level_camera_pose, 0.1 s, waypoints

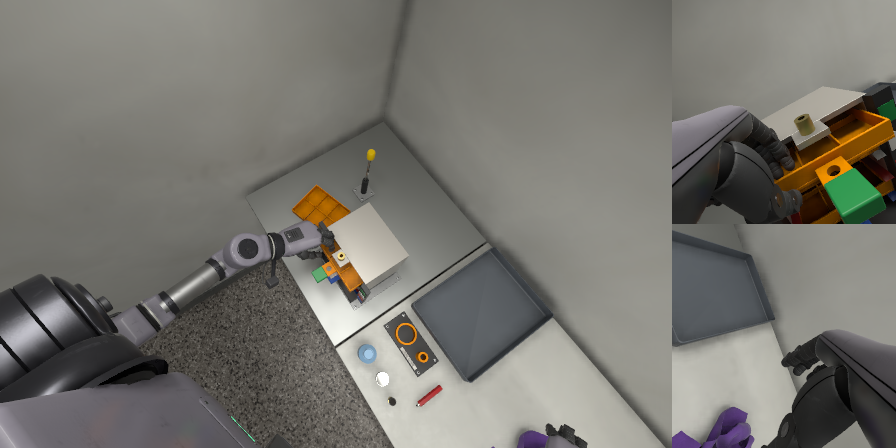R 417 734 -216, 28 92 -28, 58 7 81, 96, tips 15 -12 123, 26 105 124, 5 106 125, -16 106 122, -40 102 103. L -33 782 228, 41 91 2, -79 37 -48, 20, tips 15 -29 124, 22 -64 125, 5 -63 125, -11 -40 66, -27 -38 59. Base. Head 39 69. Camera 994, 0 93 36, 100 0 0
R604684196528592472558507581096t500500500i500500500m500500500r500500500l500500500 L492696307541591502421537452020t500500500i500500500m500500500r500500500l500500500 B500500500 E500500

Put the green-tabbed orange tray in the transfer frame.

L490691306541591502420537452022m500496501r500499499 E495500
